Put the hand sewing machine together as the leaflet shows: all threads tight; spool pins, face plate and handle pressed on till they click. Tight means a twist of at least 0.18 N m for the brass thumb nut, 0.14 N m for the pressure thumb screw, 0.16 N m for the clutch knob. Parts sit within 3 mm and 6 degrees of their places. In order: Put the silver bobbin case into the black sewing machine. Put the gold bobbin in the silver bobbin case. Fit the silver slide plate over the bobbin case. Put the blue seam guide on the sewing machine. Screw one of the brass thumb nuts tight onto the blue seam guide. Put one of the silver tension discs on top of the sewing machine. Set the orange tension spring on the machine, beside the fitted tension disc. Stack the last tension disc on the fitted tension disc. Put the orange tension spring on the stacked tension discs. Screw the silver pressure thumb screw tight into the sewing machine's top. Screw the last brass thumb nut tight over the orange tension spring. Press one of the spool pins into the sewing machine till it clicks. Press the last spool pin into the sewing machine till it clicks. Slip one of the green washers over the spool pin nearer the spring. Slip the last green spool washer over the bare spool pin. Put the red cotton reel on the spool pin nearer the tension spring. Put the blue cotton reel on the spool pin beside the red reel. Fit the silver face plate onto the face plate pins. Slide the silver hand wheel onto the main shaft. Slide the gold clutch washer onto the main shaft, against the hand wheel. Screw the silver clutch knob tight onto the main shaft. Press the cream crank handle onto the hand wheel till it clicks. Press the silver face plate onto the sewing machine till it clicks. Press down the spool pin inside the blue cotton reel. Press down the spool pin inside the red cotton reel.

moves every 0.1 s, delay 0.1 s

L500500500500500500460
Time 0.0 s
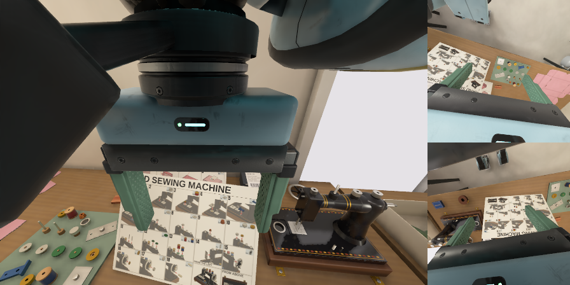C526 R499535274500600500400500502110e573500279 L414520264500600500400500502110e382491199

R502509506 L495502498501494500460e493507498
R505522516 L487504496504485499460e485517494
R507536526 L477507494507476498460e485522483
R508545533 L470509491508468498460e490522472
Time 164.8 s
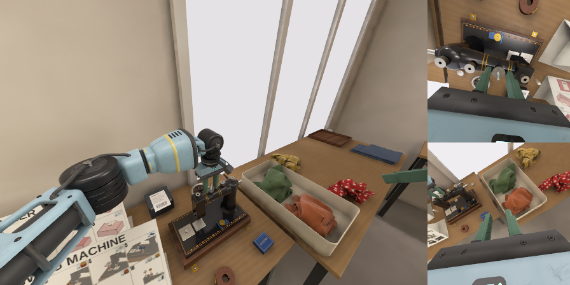C526 R605555314485573566597500522030e648553220 L500607357499600500416500446033e439554309

L500495500
L500485500
L498476499
L495475498
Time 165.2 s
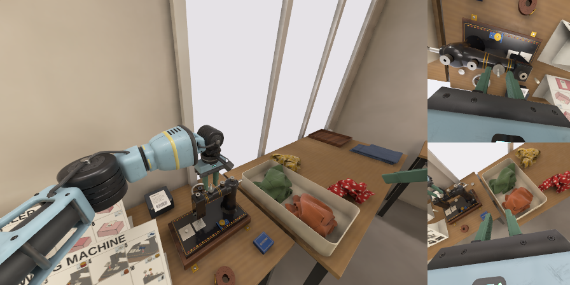C526 R605555314485573566597500522030e648553220 L499601357499600500416500446033e439551309

L484478495500499500500
L468484489500497500500
L454489484500496500500
L446493481499495500500
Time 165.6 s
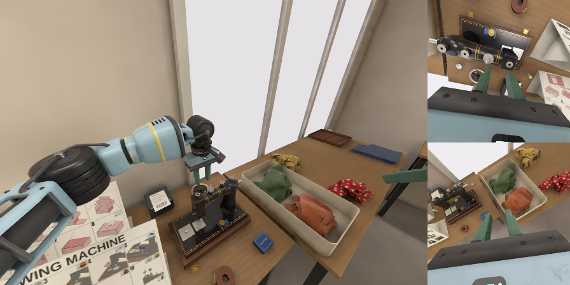C526 R605555314485573566597500522030e647553219 L489594354499600501418500443033e430548308

L442496480499494500500
L441498479499493500500
L441499479499493500500
L441500479500492500500
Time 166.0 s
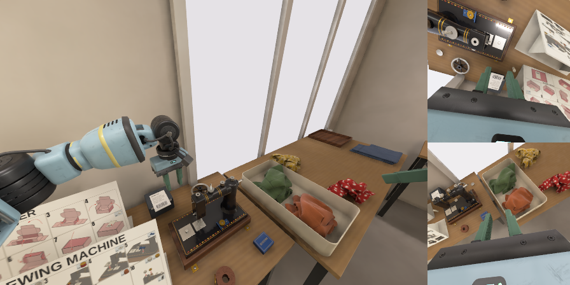C526 R605555314485573566597500522030e648553220 L461592344500600500424500435033e399548299

L442501479500491500500
L442502478499490500500e455500465
L442502478499490500500
L442501479499489500500
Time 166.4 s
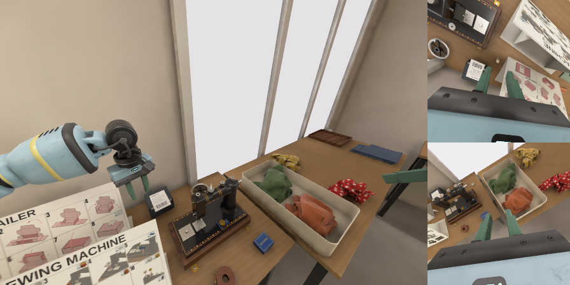C526 R605555314485573566597500522030e648553219 L435593335500600500435500424033e378549283

L442502478499487501500
L442503477500486501500
L443504477500486500500
L444504477500485500500
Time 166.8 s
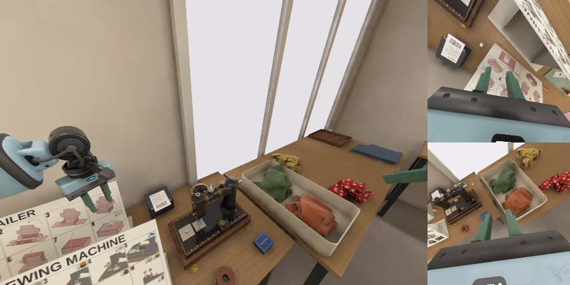C526 R605555314485573566597500522030e648553219 L409594325500600500452500413033e364551263

L443505476499484500500
L444506475499484500500
L445507473500484501500
L445508472500483501500
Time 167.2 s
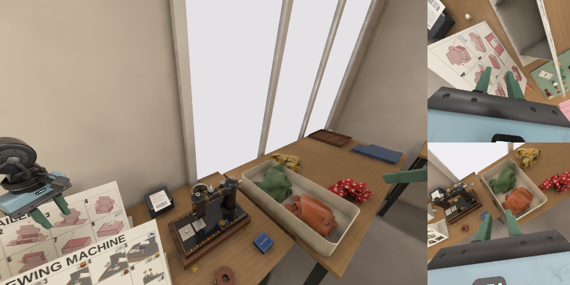C526 R605555314485573566597500522030e648553219 L387596316500600500471500404033e358552248

L446509471500483500500
L448512469500484500500
L450514467500484500500
L453516465500484501500e501502462
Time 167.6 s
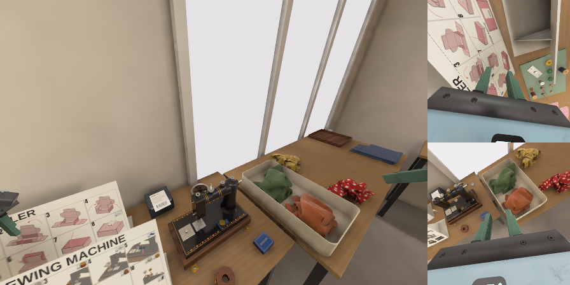C526 R605555314485573566597500522030e648553219 L361602301501600500500500400033e355551223

L455519462500484501500
L458522461500485500500
L460525459499486500500
L464526459500487500500
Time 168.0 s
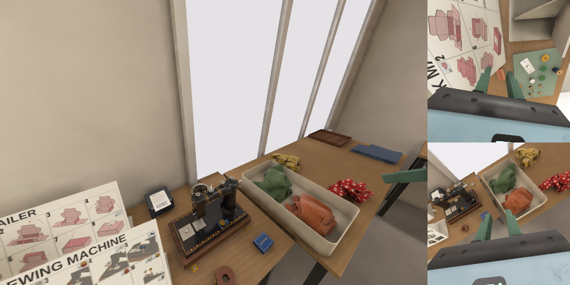C526 R605555314485573566597500522030e648553220 L344610286501600500521500402033e356552211

L466529458500487501500e507501473
L468531458500488501500e507503476
L470533458500489500500e507503479
L472534458500490500500e506503484
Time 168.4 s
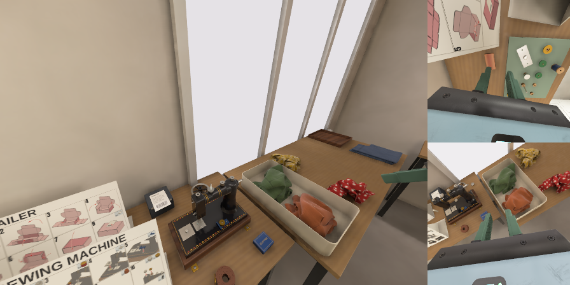C526 R605555314485573566597500522030e648553220 L327626265501600500541499409033e359552197

L474536459500490501500e505504487
L475538459500491501500e504506491
L476540461500492500500e502509496
L477542463500492500500e500513501
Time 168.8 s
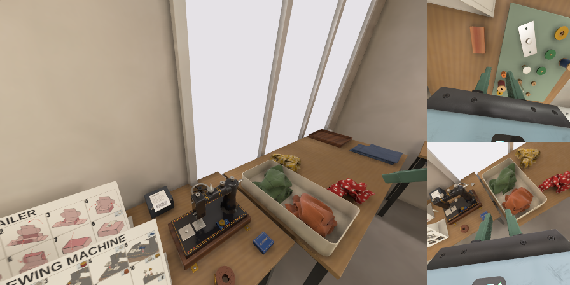C526 R605555314485573566597500522030e647553220 L316643247501600500553499415033e361555193

L482538472500493501500
L489532482500495501500
L494520492
L498508497500499500500
